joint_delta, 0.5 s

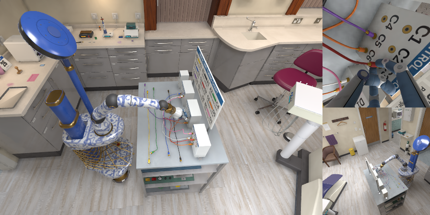R joints 31 33 32 79 -15 25 -3, 754 -78 1010, 75 4 -67, 66 5 75, 17, tips 0 28 102, 11 0 144, -11 -3 144. Torso joints 410. Base. Camera 496 -793 1968, 6 65 -75, 100 -7 2

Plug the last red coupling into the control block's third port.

R490494488499497507511486t500500499i486499493m516501493 B500500500
